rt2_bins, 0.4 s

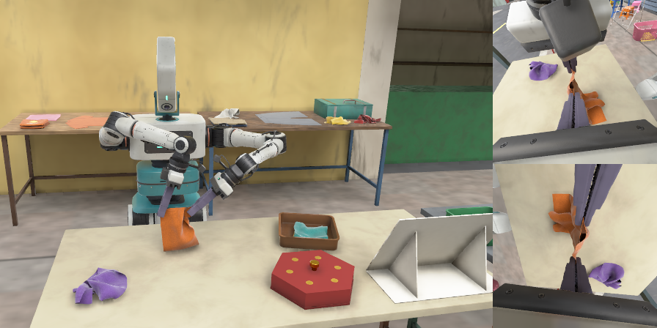R 535 -55 959, 3 -33 -94, 100 -2 4, 2. L 536 51 958, 1 -75 -66, -100 1 -3, 2. Base. Camera 2008 -117 1606, -93 23 -30, 23 97 4

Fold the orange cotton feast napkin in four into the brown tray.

0 145 128 111 133 129 128 255 146 128 112 134 128 129 248 128 128 128
